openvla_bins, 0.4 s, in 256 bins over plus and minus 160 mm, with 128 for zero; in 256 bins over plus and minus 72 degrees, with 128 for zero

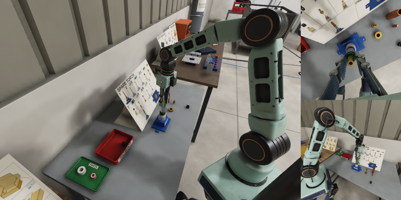R 75 10 868, -4 78 62, 62 -47 63, 27. Base. Camera 721, 3 -78 -62

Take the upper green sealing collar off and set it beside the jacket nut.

128 125 125 128 128 128 41 128 128 128
